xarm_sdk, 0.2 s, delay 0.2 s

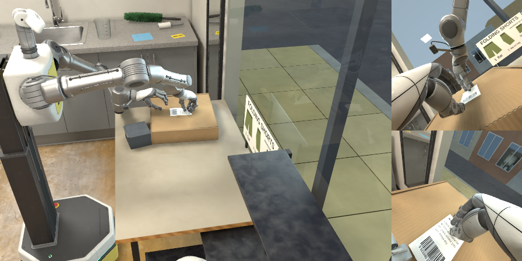R 747 43 93, -4 17 -99, 97 26 1, 5, tips 17 40 134, 24 61 136, 7 61 136, -12 62 131. L 622 70 115, 70 -9 -70, -70 10 -71, 30, tips 15 -28 134, 25 -73 135, 7 -74 135, -11 -74 131. Base. Camera 397 -1647 1139, 19 80 -57, 97 -23 0
right.set_servo_cartesian([747.0, 43.3, 92.8, 179.6, -9.9, 105.2])
right.set_gripper_position(40)
right.move_thumb(16.8, 40.3, 134.4)
right.move_index(24.5, 61.2, 135.5)
right.move_middle(6.6, 61.4, 135.8)
right.move_ring(-11.5, 62.1, 131.2)
left.set_servo_cartesian([622.0, 70.3, 114.7, -134.8, 0.1, -97.7])
left.set_gripper_position(244)
left.move_thumb(14.8, -27.7, 134.4)
left.move_index(24.9, -73.5, 135.0)
left.move_middle(7.1, -74.0, 135.0)
left.move_ring(-11.1, -74.2, 131.2)
base.move(0.0, 0.0, 0.0)

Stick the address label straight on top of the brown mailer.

right.set_servo_cartesian([746.9, 42.6, 88.6, 179.9, -9.9, 105.1])
right.set_gripper_position(70)
right.move_thumb(16.7, 40.4, 134.4)
right.move_index(25.0, 60.7, 135.0)
right.move_middle(7.1, 68.9, 138.5)
right.move_ring(-11.6, 61.7, 131.5)
left.set_servo_cartesian([603.3, 93.3, 114.9, -136.9, 0.0, -98.7])
left.set_gripper_position(243)
left.move_thumb(14.8, -27.4, 134.4)
left.move_index(24.7, -73.2, 134.9)
left.move_middle(7.0, -73.3, 135.0)
left.move_ring(-11.4, -74.6, 131.2)
base.move(-0.1, 0.0, 0.0)
